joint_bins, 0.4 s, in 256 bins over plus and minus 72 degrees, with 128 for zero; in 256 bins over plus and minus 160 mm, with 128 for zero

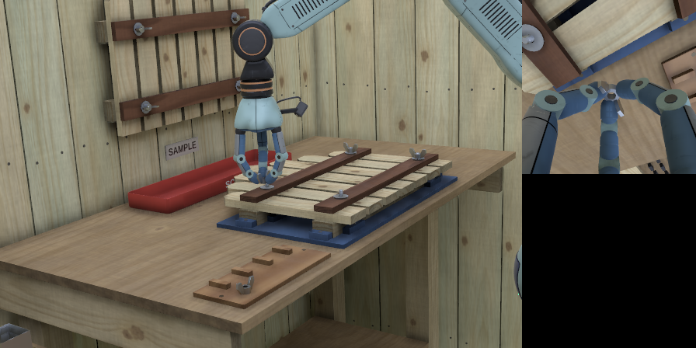R joints -24 23 87 -4 61 -87, 470 211 116, -1 1 -100, -39 92 1, 10, tips 0 -12 147, 14 9 147, -10 6 146. Torso joints 167. Base. Camera -211 1445 467, 47 -85 -24, -88 -47 -6

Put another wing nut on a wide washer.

143 132 122 131 129 112 0 128 128 128 128 128 128 128 128 128 128 128 128 128
